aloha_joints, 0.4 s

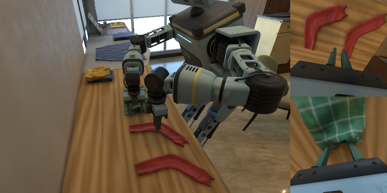R joints 103 -8 -103 68 85 -75 -5, 468 106 822, 1 0 -100, -99 13 -1, 60. L joints 112 74 -91 116 -92 88 -139, 424 386 952, 0 1 -100, 0 100 1, 16. Torso joints 438. Base. Camera 579 905 1445, -18 -82 -55, -97 23 -4
[1.952, 1.298, -1.584, 2.018, -1.599, 1.544, -2.422, 0.14, 1.803, -0.139, -1.806, 1.185, 1.484, -1.314, -0.086, 0.55, 0.438, 0.000, 0.000, 0.000]

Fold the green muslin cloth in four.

[1.951, 1.298, -1.584, 2.018, -1.599, 1.544, -2.422, 0.14, 1.804, -0.129, -1.809, 1.249, 1.469, -1.317, -0.031, 0.55, 0.438, 0.000, 0.000, 0.000]
